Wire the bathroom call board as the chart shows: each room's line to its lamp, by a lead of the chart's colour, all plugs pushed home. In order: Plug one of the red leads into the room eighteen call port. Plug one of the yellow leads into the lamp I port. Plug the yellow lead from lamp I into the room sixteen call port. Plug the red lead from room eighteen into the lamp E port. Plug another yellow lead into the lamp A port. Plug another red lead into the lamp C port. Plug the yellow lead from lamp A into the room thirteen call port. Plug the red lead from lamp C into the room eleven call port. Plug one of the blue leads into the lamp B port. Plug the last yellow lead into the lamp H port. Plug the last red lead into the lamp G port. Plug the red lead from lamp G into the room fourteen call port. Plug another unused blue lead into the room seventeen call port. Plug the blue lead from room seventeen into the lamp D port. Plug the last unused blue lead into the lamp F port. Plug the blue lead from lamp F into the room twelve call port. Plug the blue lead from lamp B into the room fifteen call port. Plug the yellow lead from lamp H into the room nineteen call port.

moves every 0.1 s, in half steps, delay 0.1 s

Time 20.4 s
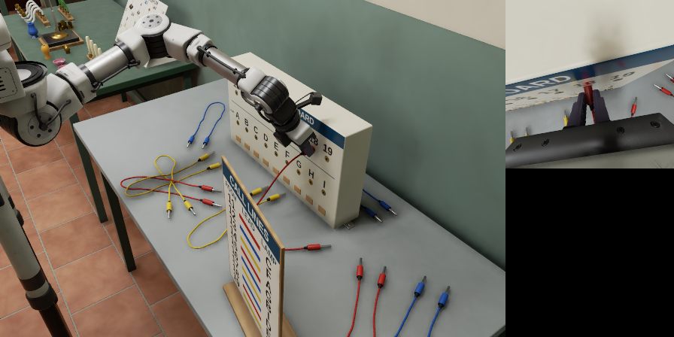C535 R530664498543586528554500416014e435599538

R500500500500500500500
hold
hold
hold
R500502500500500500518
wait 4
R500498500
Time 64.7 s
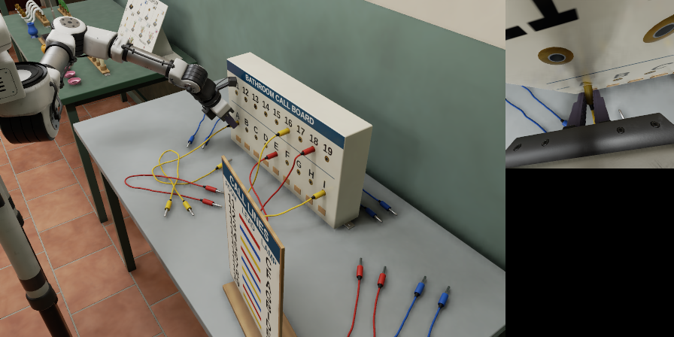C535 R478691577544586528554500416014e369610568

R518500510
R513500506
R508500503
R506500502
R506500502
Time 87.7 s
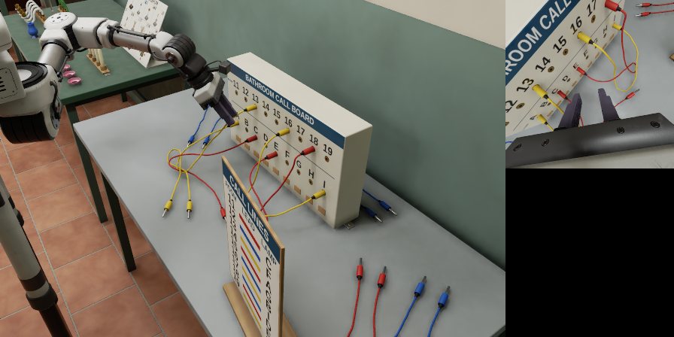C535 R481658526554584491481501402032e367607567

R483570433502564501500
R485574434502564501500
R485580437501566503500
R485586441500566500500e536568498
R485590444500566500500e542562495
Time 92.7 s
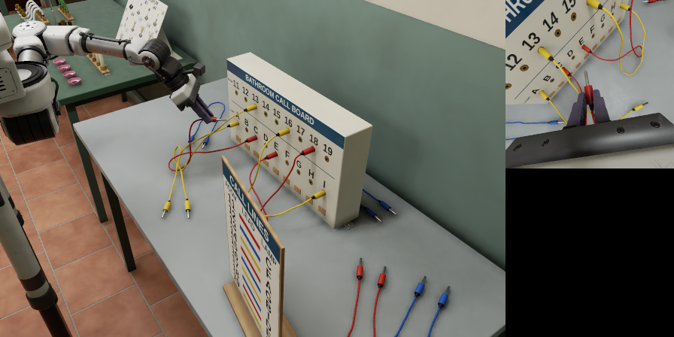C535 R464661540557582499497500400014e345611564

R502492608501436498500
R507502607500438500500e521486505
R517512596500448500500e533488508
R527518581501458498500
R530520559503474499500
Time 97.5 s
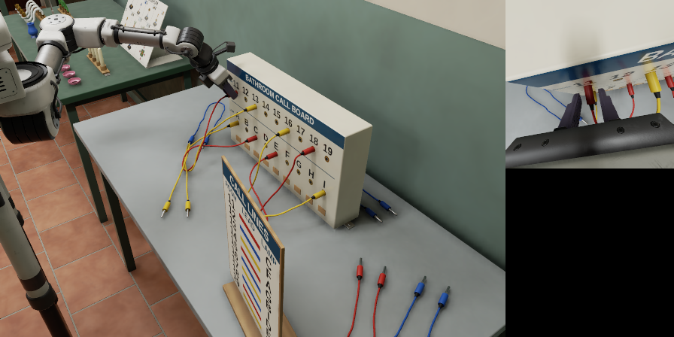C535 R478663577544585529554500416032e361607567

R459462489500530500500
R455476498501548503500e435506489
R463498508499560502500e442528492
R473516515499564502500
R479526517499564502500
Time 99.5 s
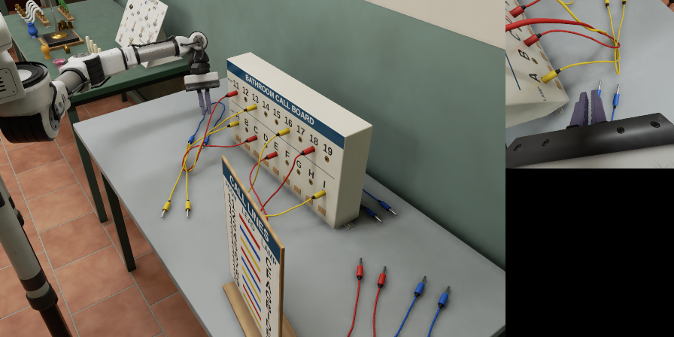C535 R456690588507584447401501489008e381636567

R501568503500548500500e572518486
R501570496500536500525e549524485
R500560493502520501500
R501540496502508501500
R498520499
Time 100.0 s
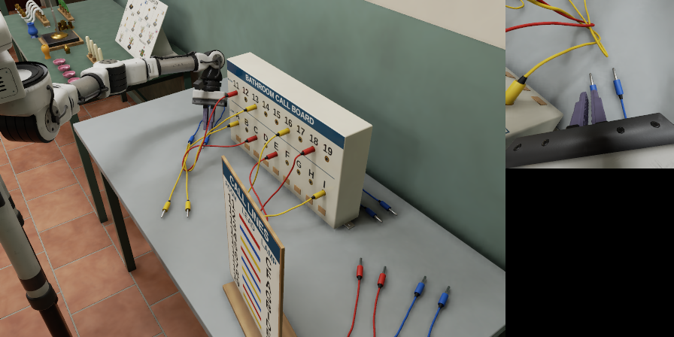C535 R456706588490584447402501521008e392641564

hold
R500500500
hold
hold
hold
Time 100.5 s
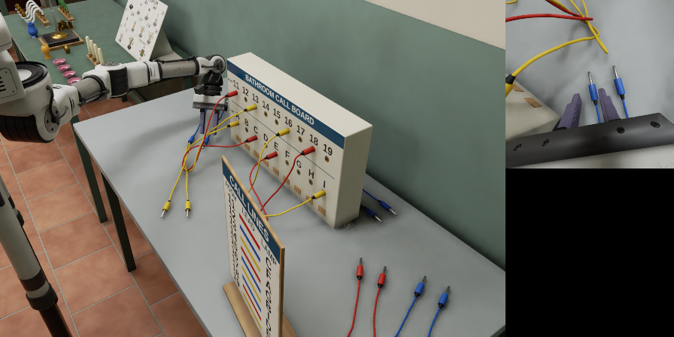C535 R456707588489584447402501521033e392641564

R497504498497500501500
R493508493
R490510490496500502500
R488510492496500502500
R493516495
R498522499
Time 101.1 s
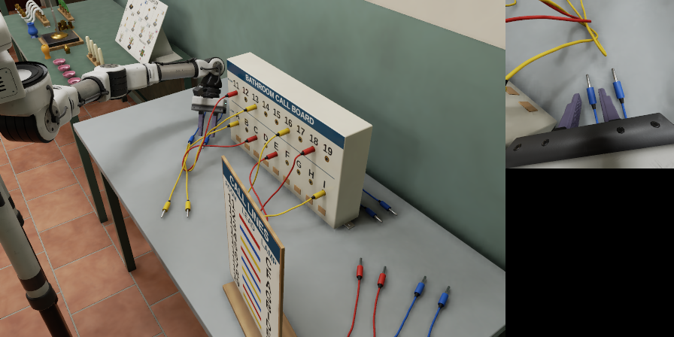C535 R454709586488583445402500521033e391643564

R500520500
R500516500
R500510500
R500506500
hold
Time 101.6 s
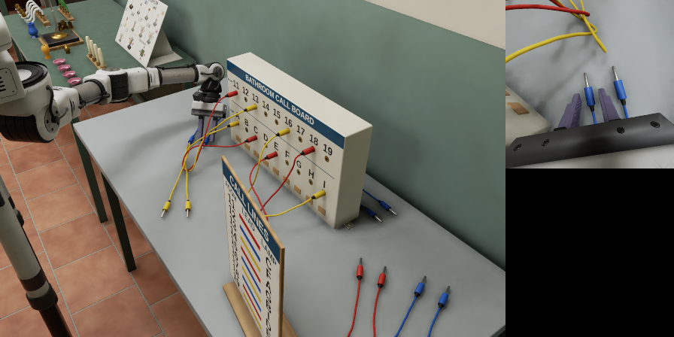C535 R454713586488583445402500521033e392645563

hold
R500500500500500500468
hold
hold
hold
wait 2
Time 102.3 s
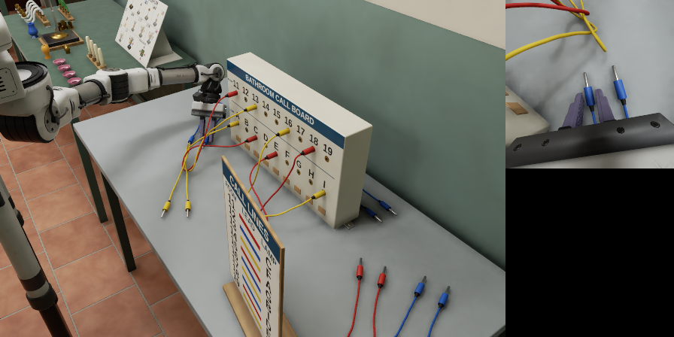C535 R454713586488583445402500521014e392645563

hold
hold
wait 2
R500476500
R500448500500498500500
R500416500500492500500e468458515
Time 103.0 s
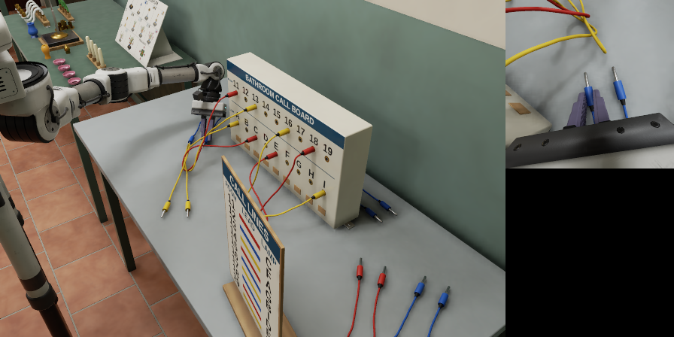C535 R454709586488583445402500521014e391643564

R497398501500486500500e462452517
R497382498498476499500e453452519
R496376495498468499500e445456516
R497376493497456501500e432452511
R497382491497446501500
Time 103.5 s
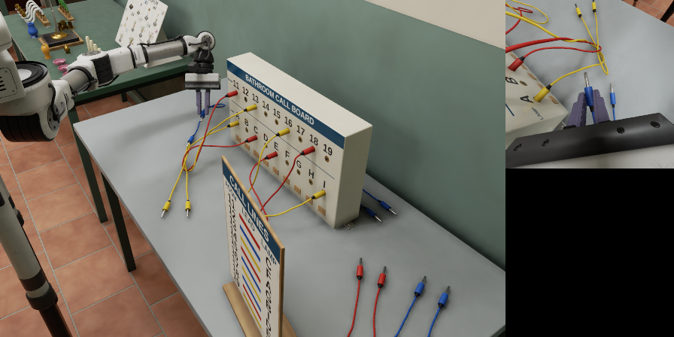C535 R453680585502583444400501498014e378631568

R497398486497440501500
R500412483498438499500
R503432478500436500500e412476493
R505446475500436500500
R508458471498436499500
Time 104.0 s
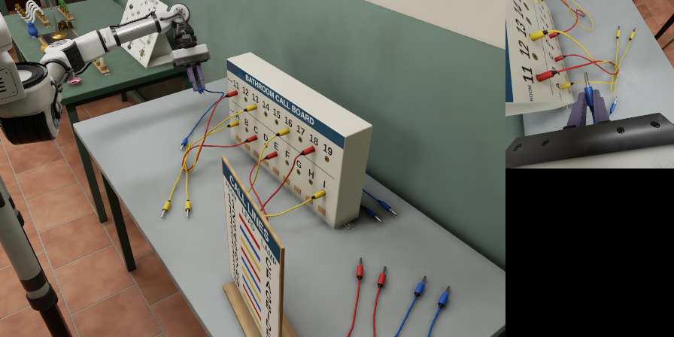C535 R454659581531583453416500446014e357624567

R510466471498436499500e430484486
R514474469498436499500e434478484
R516480465500436500500e442470485
R520486463500436500500e451464483
R522490464500436500500
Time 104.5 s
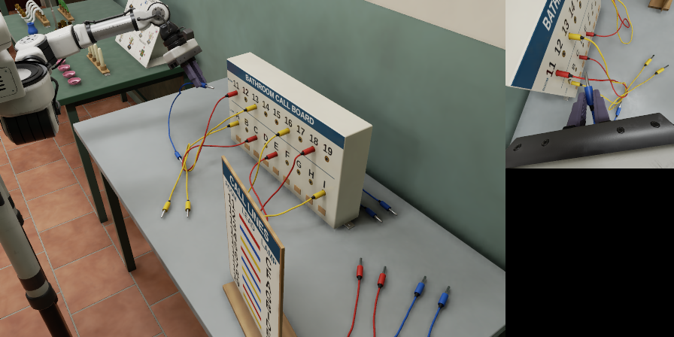C535 R457653573550582473452501412014e343620564

R525494464498436499500
R526496465498436499500e495436489
R533502467500436500500e515424493
R538506470500436500500e535416495
R542516473500438500500
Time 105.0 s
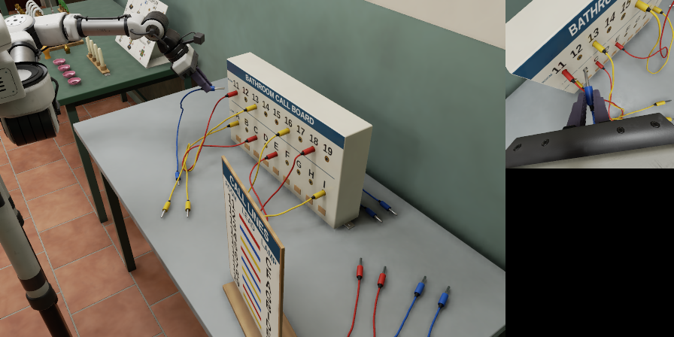C535 R465652564556582507511500401014e342602561

R546526478500440500500
R543538486499448497500
R539550493499458497500
R528558498498472499500e560516515
R520560499500482500500e547522513
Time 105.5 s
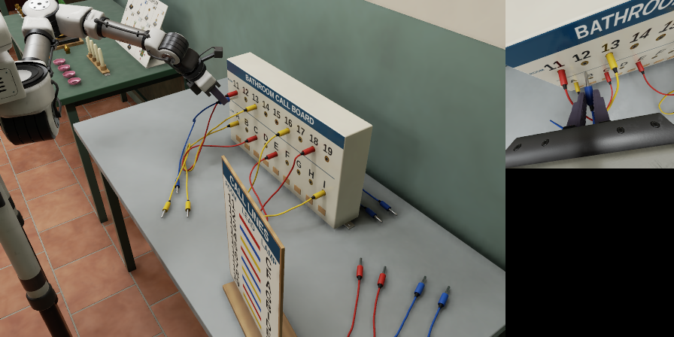C535 R474661560550582527547500412014e356595563

R513562502500490500500e531528511
R511562502500494500500
R508564503
R505564503
R505564503
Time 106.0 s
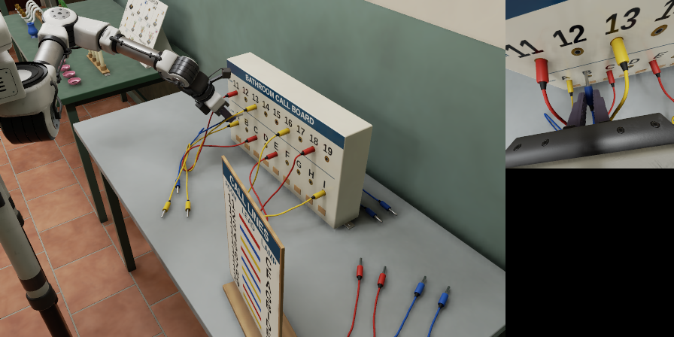C535 R477679561548582530553500415014e366606567

R505560503e515536506
R503554502e511530505
R503544502e509526504
R502526501
hold
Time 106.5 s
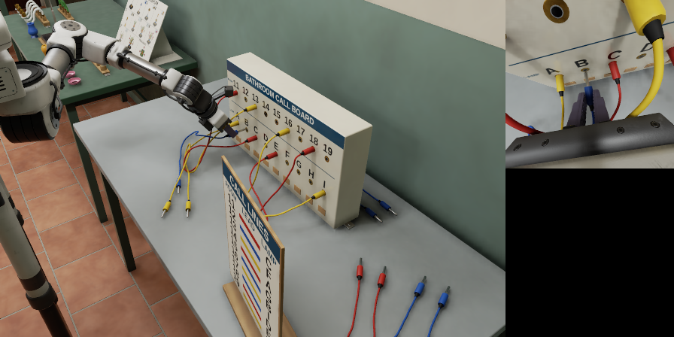C535 R478691561548582530553500415014e368613568

hold
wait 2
R506500502500498500500
R511500505
R517500507502498501500
R518500510
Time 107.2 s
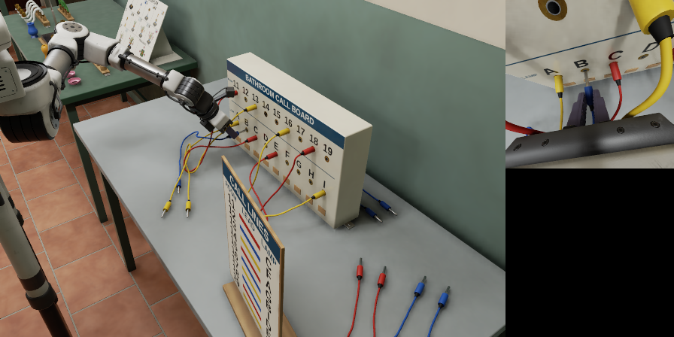C535 R479691562548582530554500416014e369614568

R519500511
R521498512
R519498511
R521498512
R519498511
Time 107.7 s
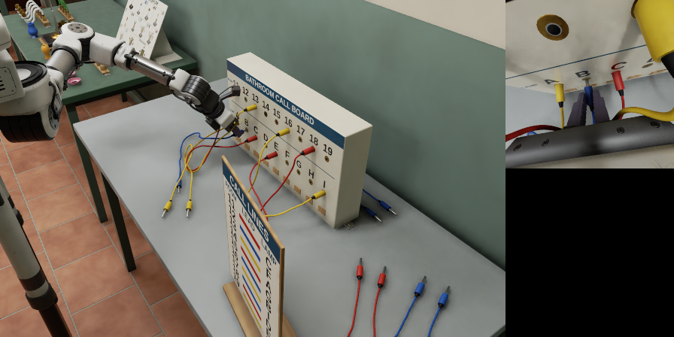C535 R483691564547583531555500416014e373614568

R523498513
R524498514e516496499
R524498514
R524498514501500498500
R524498514
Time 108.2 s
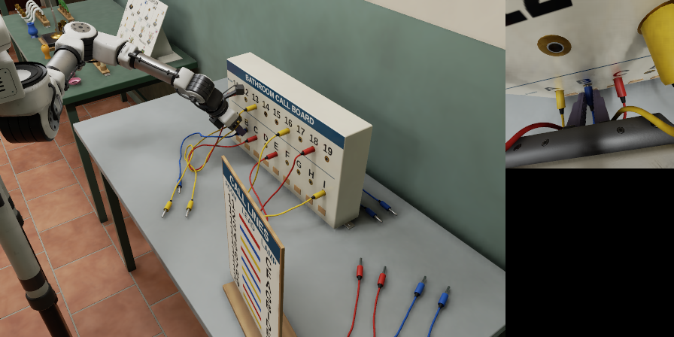C535 R486691566547583531554501416014e376614568

R523498513
R524498514
R519498511
R512498508
hold
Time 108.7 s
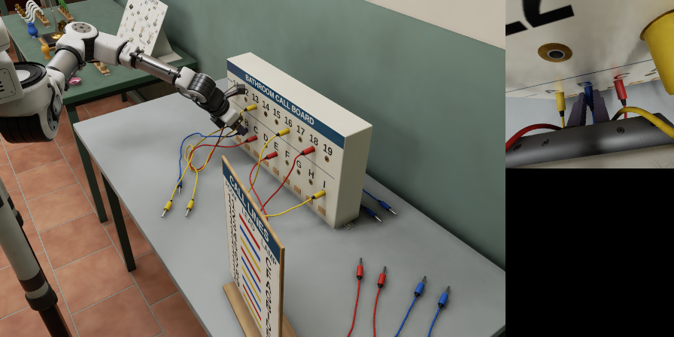C535 R486691566546583531554501416014e376614568

R513498506
hold
hold
R502502501500500500500
hold
hold
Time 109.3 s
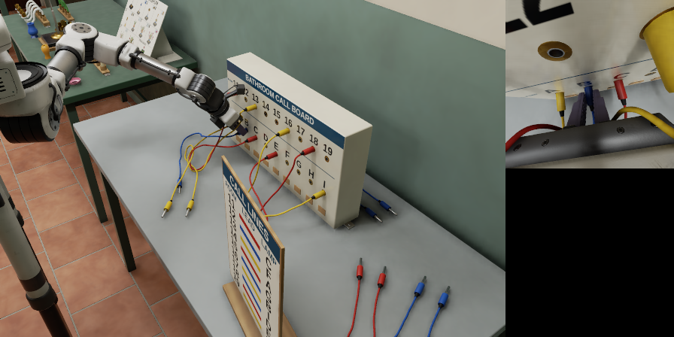C535 R486691566547583531554500416014e375614568

hold
R500500500500500500500
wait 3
R500500500500500500518
hold
hold
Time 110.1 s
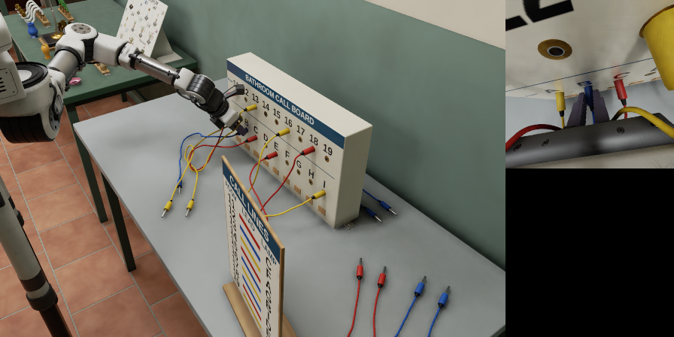C535 R486691566548582531554500416014e375615568

hold
hold
hold
R498496499499500502500
R493480495499502502500
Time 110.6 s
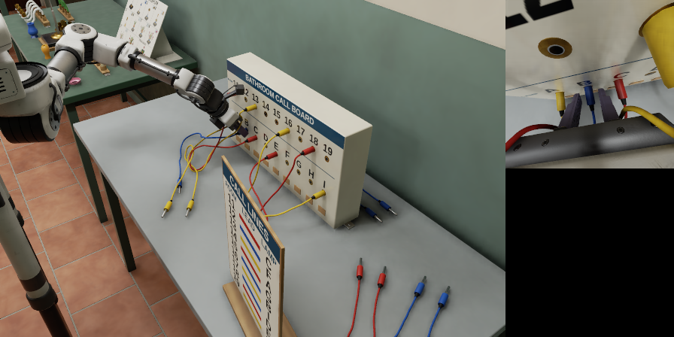C535 R486691566548582531554500416032e375615568

R485458490497506501500
R471428482498514499500e457444492
R458406476499526502500e436428488
R455394474501544503500e421422480
R455400474501556503500e415434476
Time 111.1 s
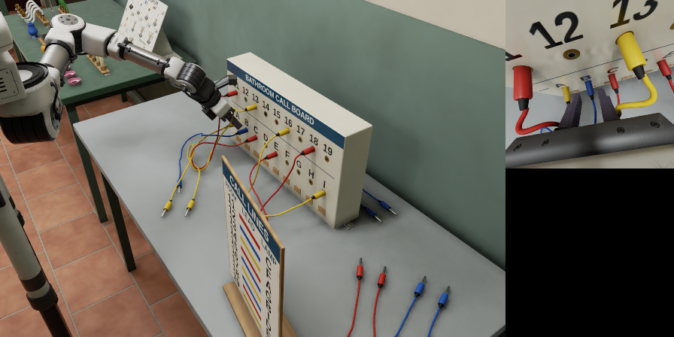C535 R479677562551582524543500410032e362602566

R458416473500562500500
R457430468498564499500
R455450460498566499500
R452468453499566497500
R454488447499566497500
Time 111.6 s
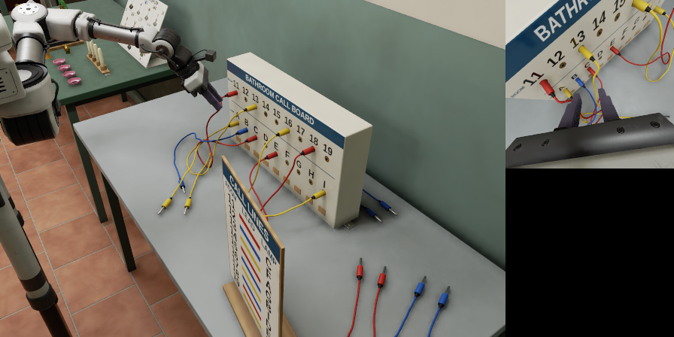C535 R468659554557582496492500400032e344603562

R455506442498564496500e466570501
R458524437497564498500e483570503
R461538437497564498500e492570504
R462548435497564498500e501574506
R461554437497564498500e507566505
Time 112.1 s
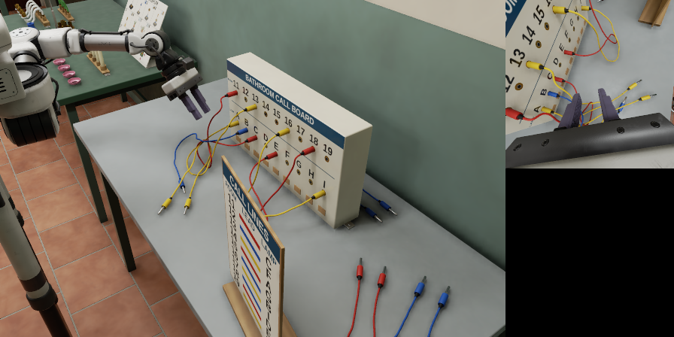C535 R458663539549580465441501419032e339620563

R459560436497564498500e512562503
R459562436497562498500e522556503
R458562437496562499500e527552504
R457564439496562499500e531546504
R456564441496562499500e531542504
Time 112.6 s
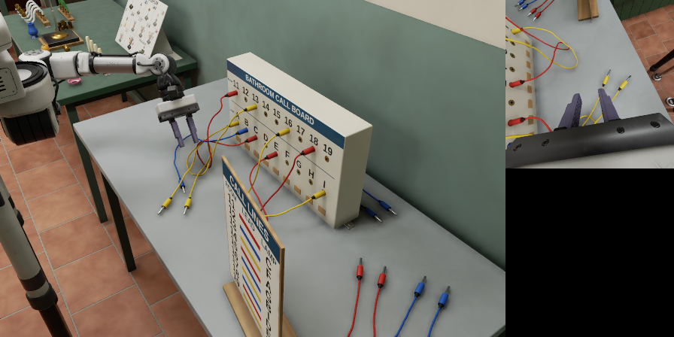C535 R448677525527578444410501457032e343632563

R455566442496562499500e538538504
R455570442494562501500e545538504
R458574445494558501500e547538503
R466576455497546501500e539536500
R477572467499530502500e528532498
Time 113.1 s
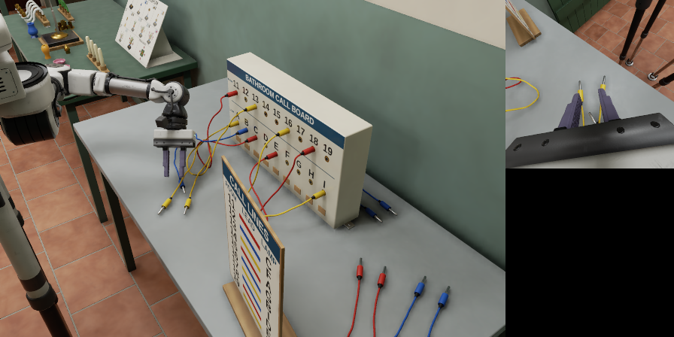C535 R436696508492575434401501514032e354644564

R486560478499516502500e519526496
R493542488
R498522496501502498500
hold
R500500500
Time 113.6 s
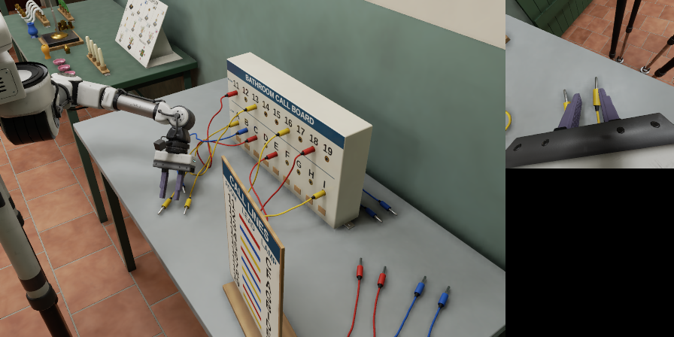C535 R434707504484575435403501524032e356649563

hold
hold
R497502501502506501500
R493506503502514501500
R489508505504520501500
R488510507504522501500
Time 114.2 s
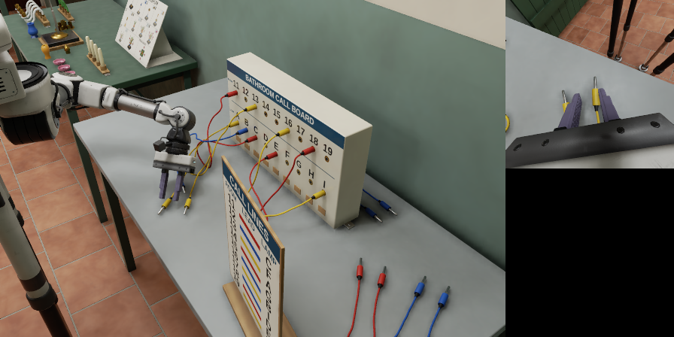C535 R433708504482575437404500528032e358648564

R491512503503518499500
R494518501
R497520501
R500518500
R500512500
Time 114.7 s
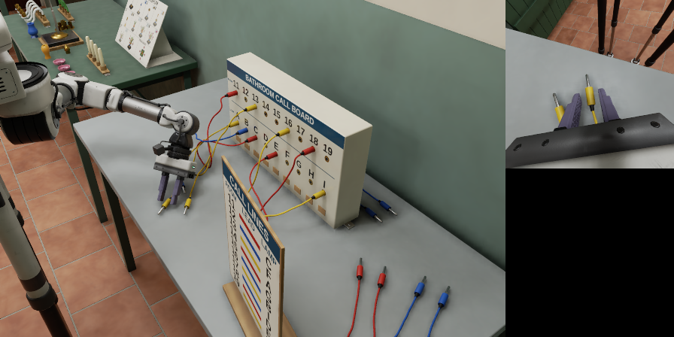C535 R431712505475576441408500539032e361649564

R500508500
hold
R500508500502500501468
hold
hold
hold
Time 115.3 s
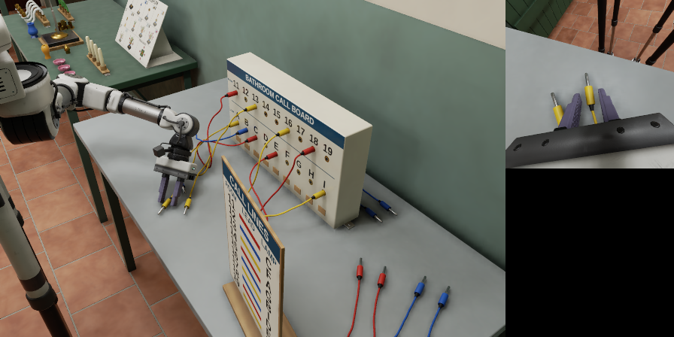C535 R431712505475576441408500539032e361650564

hold
hold
hold
hold
R497484501e501484506
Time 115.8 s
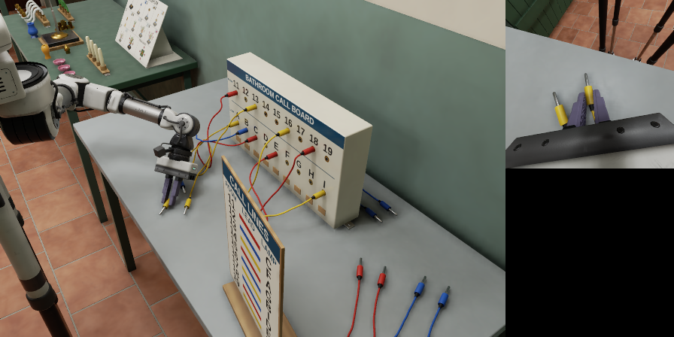C535 R432712505475576440408501539014e361650564

R501456498503494502500e497472508
R520424489504478501500e492464509
R535410480504462501500e483466508
R547416474503448499500e482470505
R556434471504440498500
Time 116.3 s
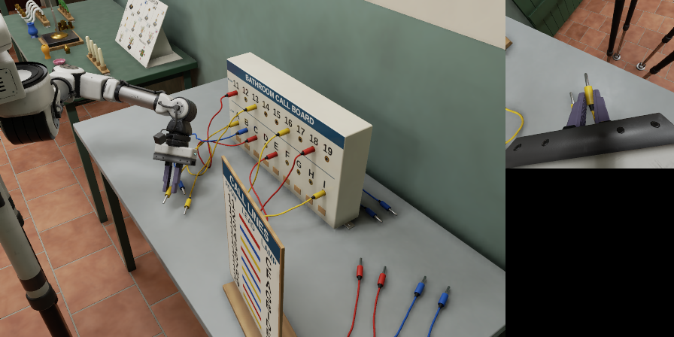C535 R436698503485578440402499522014e360643565

R562450470504436498500
R565458469504436498500
R566462467503434499500e511476505
R570464465503434499500e522464510
R571464464501436498500
